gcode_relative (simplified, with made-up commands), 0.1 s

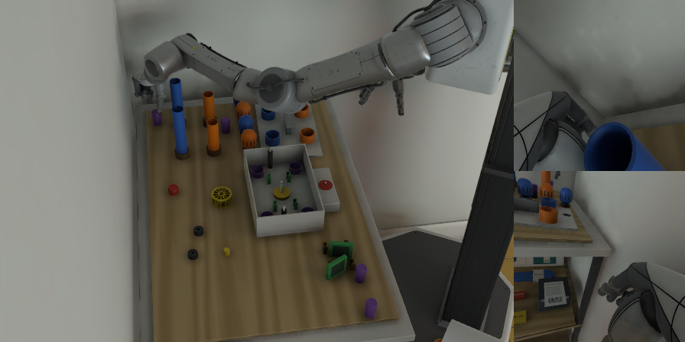R 274 -204 779, 5 33 -94, 99 -11 1, 104, tips 9 -10 133, 25 112 135, 7 113 135, -11 113 131. L 844 161 879, 0 1 -100, -87 49 1, 26, tips 14 -21 134, 17 -79 135, 7 -47 80, -11 -44 72. Base. Camera -49 1509 2079, 29 -68 -68, -92 -39 -1

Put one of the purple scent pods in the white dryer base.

T2 G91 G1 X-1.2 Y-0.1 Z0.0 A0.0 B0.0 C0.0 S25.1
